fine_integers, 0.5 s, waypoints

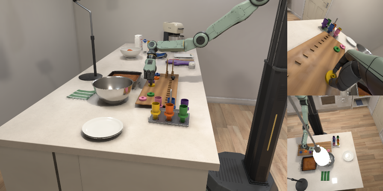R 707 35 62, 0 0 -100, 7 100 0, 11, tips 20 33 149, 21 75 151, 8 52 81, -13 49 72. Base. Camera 496 1556 588, 16 -91 -38, -98 -17 0
70682,3501,6152,1085,31371,-59,1145,1951,3306,14929,2069,7511,15059,827,5211,8077,-1330,4932,7160,0,0,0

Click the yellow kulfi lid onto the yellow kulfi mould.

70658,3782,7839,1086,31379,-73,0,2055,4962,14516,2278,5989,14572,829,5312,7690,-1330,5054,6795,-2,-1,4
